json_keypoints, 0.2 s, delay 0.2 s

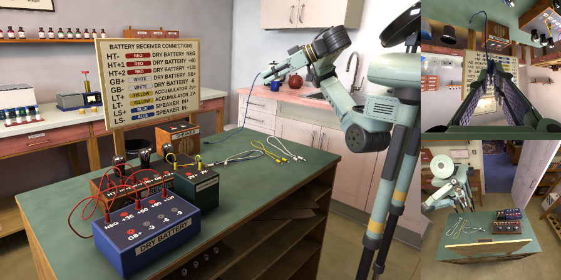R 524 226 354, 78 35 -52, -41 91 0, 10. Base. Camera -72 1071 482, 68 -64 -35, -68 -73 1
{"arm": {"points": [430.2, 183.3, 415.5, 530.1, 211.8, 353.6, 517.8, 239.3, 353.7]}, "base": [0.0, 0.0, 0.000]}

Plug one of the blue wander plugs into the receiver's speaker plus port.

{"arm": {"points": [415.2, 144.8, 429.8, 513.9, 177.7, 369.1, 505.4, 196.6, 369.1]}}
